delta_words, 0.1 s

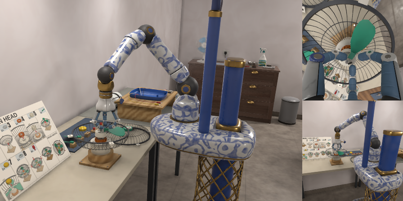R -188 521 1310, 0 100 0, 22 0 -98, 30, tips 0 -23 133, 20 11 132, -20 12 132. Base. Camera 682, 1 28 96, 100 -4 0

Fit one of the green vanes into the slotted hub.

R left 5 up 5 away 1 ccw 6 close 9t500505500i496498500m504498500
